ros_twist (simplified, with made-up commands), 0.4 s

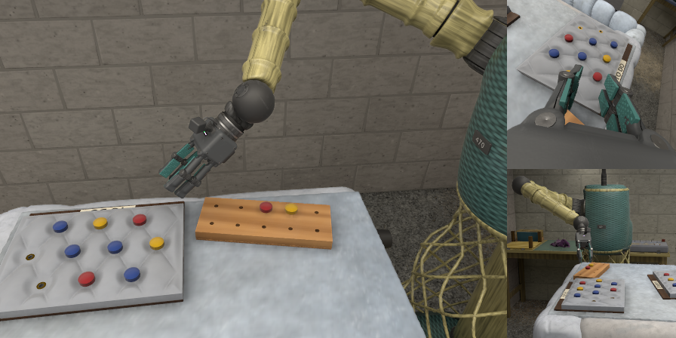R 851 -11 144, 74 22 -64, 29 -96 -1, 40. Camera 750 689 681, -7 -80 -60, -100 9 0

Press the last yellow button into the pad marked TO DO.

twist: {linear: {x: -0.240, y: -0.004, z: -0.007}, angular: {x: -0.01, y: -0.01, z: 0.08}}
gripper: {position: 0.040}
